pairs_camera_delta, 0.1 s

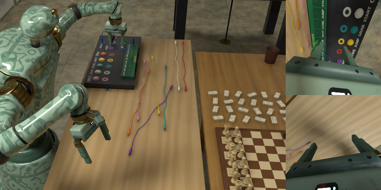R -152 180 1162, 30 84 45, -45 54 -71, 110. L -145 -285 1896, 0 81 59, -98 -11 15, 57. Base. Camera 1840, 1 -80 -60

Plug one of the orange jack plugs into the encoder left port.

R: position x=+0 y=+0 z=+0 | L: position x=+10 y=+37 z=-49 rotation rx=-6.4 ry=-1.5 rz=+0.3 | base forward=+0 left=+0 turn_left=+0.0
